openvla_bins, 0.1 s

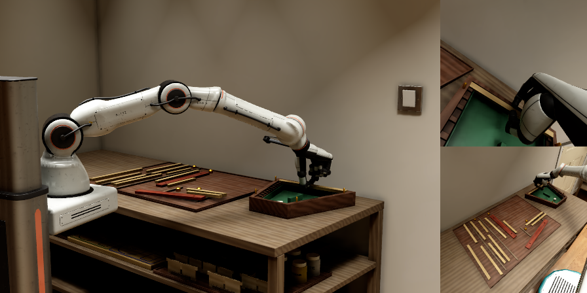R 328 144 2276, 9 94 32, 65 -30 70, 0, tips 24 51 155, 26 80 157, 9 64 89, -15 61 80, -31 60 72. Base. Camera 1414, 0 -98 -18

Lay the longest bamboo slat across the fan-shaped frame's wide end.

128 128 127 128 128 128 0 128 128 128 128 128 128 128 128 128 128 128 128 128 128 128 128 128 128
